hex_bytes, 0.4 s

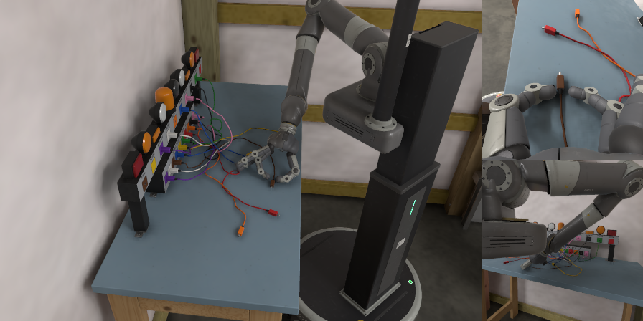R 106 916 1116, -30 64 -71, -95 -16 27, 21, tips 0 -23 158, 30 124 157, 0 21 160, -30 124 157. Base. Camera 1778, 0 60 80, 100 0 0

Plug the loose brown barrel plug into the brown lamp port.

800800800800800800F4980082E8008008008008007B17FF800800800800800800
